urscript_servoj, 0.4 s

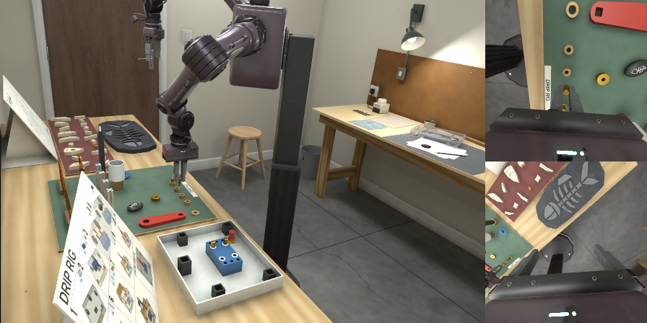R joints 134 31 -128 98 -73 35 150, 504 -183 393, 0 0 -100, 0 -100 0, 110. L joints 69 81 -115 127 -52 -29 72, 251 302 73, 0 1 -100, 82 57 1, 10. Torso joints 894. Base. Camera -58 1468 655, 8 -92 -39, -99 -12 8
servoj([2.3466, 0.5354, -2.2360, 1.7066, -1.2725, 0.6120, 2.6118]) # right
rq_move(0) # right
servoj([1.2051, 1.4062, -2.0158, 2.2183, -0.9073, -0.5123, 1.2612]) # left
rq_move(231) # left
set_torso([0.894])
set_base([0.000, 0.000, 0.0000])

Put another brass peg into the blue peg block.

servoj([2.3459, 0.5334, -2.2371, 1.7019, -1.2730, 0.6137, 2.6087]) # right
servoj([1.2271, 1.7991, -2.0956, 2.2466, -0.7935, -0.4354, 0.8605]) # left
rq_move(254) # left
set_base([0.000, 0.000, -0.0002])
